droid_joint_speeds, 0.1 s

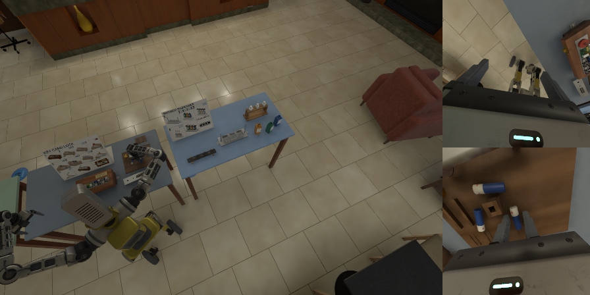R joints 105 76 -118 97 -88 76 -127, 408 -428 24, 0 0 -100, -53 -85 0, 28. L joints 150 50 -124 91 125 -105 46, 400 300 335, 0 0 -100, 20 -98 0, 110. Torso joints 394. Base. Camera -641 -262 1642, 30 -38 -87, -79 -61 -1

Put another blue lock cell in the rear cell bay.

[0.00, 0.00, 0.00, 0.00, 0.00, 0.01, 0.00, 1.00, 0.00, 0.00, 0.00, 0.00, 0.00, 0.00, 0.00, 0.00, 0.000, 0.000, 0.000, 0.00]
